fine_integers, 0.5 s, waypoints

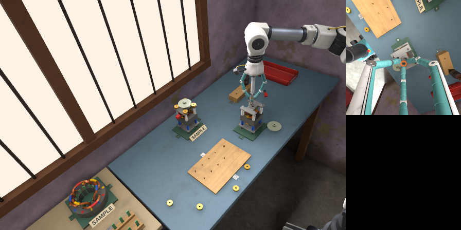R 553 -205 218, -1 0 -100, 51 -86 -1, 18, tips 0 -14 199, 14 8 199, -14 8 199. Base. Camera 81 602 1004, 59 -43 -68, -69 -71 -15
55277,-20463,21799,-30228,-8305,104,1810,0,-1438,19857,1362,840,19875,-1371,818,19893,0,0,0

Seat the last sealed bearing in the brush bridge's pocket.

55458,-21505,21724,-30340,-8185,87,369,0,-278,19475,-134,-110,19255,215,-134,19266,2,-6,-1
